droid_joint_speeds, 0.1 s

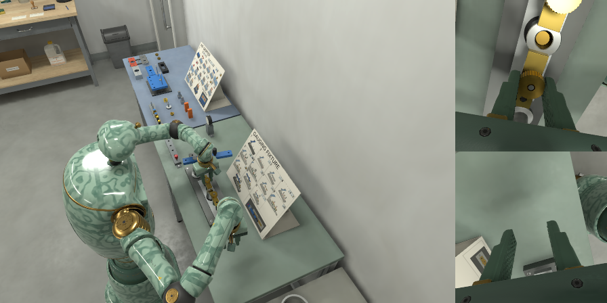R joints 115 79 -83 117 -129 137 86, 392 -387 211, 0 0 -100, -99 13 0, 38. L joints 85 11 -69 100 133 -141 -127, 439 4 114, 0 0 -100, -100 -8 0, 27. Torso joints 281. Base. Camera 182 -898 1252, 26 65 -71, 92 -39 -2

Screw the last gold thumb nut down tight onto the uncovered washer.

[0.00, 0.01, 0.00, 0.01, 0.00, 0.00, 0.00, 0.65, 0.01, 0.00, -0.01, 0.01, 0.00, 0.01, 0.02, 0.62, 0.000, 0.000, 0.000, 0.00]
